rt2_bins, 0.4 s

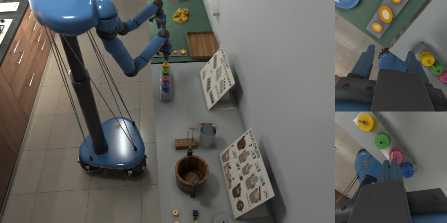R 499 -22 274, 15 11 -98, 61 -79 0, 4. L 590 307 295, 12 2 -99, 18 -98 0, 63. Base. Camera -139 -1566 1587, 25 61 -75, 92 -38 0

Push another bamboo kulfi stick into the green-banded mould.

0 135 160 127 127 128 138 255 128 128 128 128 128 128 83 128 128 128
